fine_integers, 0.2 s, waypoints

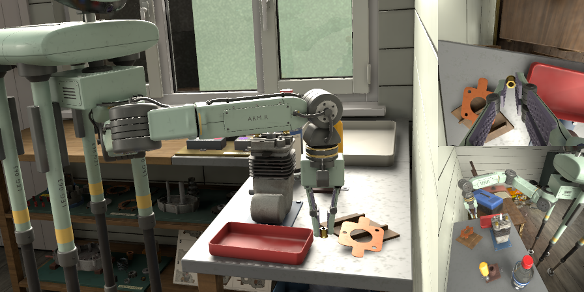R 780 62 80, -1 0 -100, -85 -52 1, 14. Base. Camera 1313 -813 536, -65 71 -26, 75 66 -8
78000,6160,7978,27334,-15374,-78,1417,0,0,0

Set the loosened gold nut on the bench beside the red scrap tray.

78137,6138,4381,26064,-17571,40,862,-10,2,1
